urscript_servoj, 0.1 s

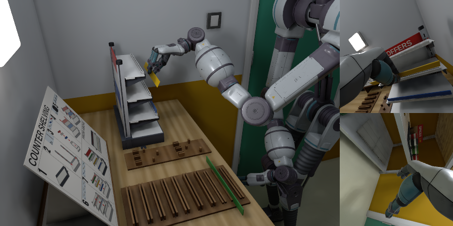R joints 15 3 -81 62 -34 -100 82, 234 -3 464, -10 -67 -73, 98 -18 3, 119, tips 21 -14 152, 30 130 154, 6 130 154. L joints 53 -1 -50 100 -32 -97 62, 745 -119 1132, 53 11 -84, -77 -35 -53, 0, tips 21 -50 153, 25 -68 155, 9 -56 78. Torso joints 554. Base. Camera 838 1021 1534, -13 -87 -48, -99 16 -3
servoj([0.2615, 0.0574, -1.4160, 1.0899, -0.5956, -1.7453, 1.4248]) # right
rq_move(0) # right
set_thumb([0.021, -0.014, 0.152]) # right
set_index([0.030, 0.130, 0.154]) # right
set_middle([0.006, 0.130, 0.154]) # right
servoj([0.9167, -0.0240, -0.8703, 1.7478, -0.5567, -1.6966, 1.0750]) # left
rq_move(255) # left
set_thumb([0.021, -0.050, 0.153]) # left
set_index([0.025, -0.068, 0.155]) # left
set_middle([0.009, -0.056, 0.078]) # left
set_torso([0.554])
set_base([0.000, 0.000, 0.0000])

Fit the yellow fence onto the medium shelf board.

servoj([0.2608, 0.0582, -1.4160, 1.0914, -0.5958, -1.7455, 1.4256]) # right
set_middle([0.006, 0.130, 0.155]) # right
servoj([0.9322, -0.0166, -0.8668, 1.7101, -0.5332, -1.6604, 1.0976]) # left
set_thumb([0.022, -0.060, 0.150]) # left
set_index([0.026, -0.058, 0.152]) # left
set_middle([0.009, -0.056, 0.079]) # left
